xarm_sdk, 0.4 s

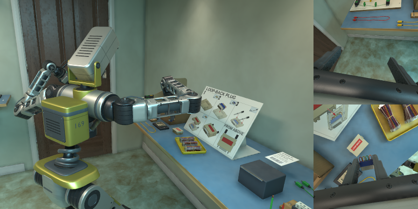R 482 -208 105, 7 -17 -98, -91 -41 0, 31. L 322 416 244, 80 -10 -59, -39 -83 -39, 110. Camera -599 -781 536, 81 51 -28, 54 -84 3
right.set_servo_cartesian([482.0, -208.2, 105.5, 180.0, -10.6, -65.9])
right.set_gripper_position(242)
left.set_servo_cartesian([321.7, 415.5, 244.3, -146.5, -45.0, -50.4])
left.set_gripper_position(850)

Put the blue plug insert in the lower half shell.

right.set_servo_cartesian([497.2, -168.9, 105.5, 180.1, -10.6, -61.2])
right.set_gripper_position(191)
left.set_servo_cartesian([286.8, 439.4, 244.3, -146.5, -44.9, -45.6])
